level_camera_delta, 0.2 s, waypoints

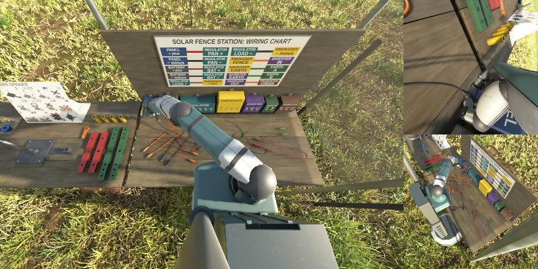R -343 844 579, 25 87 43, -97 25 5, 2, tips 18 34 106, 20 56 108, 6 45 63. Base. Head 0 64. Camera 899, 0 90 44, 100 0 0

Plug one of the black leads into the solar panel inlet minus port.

R499500500500500500498t501507496i501489493m500500500 B500500500
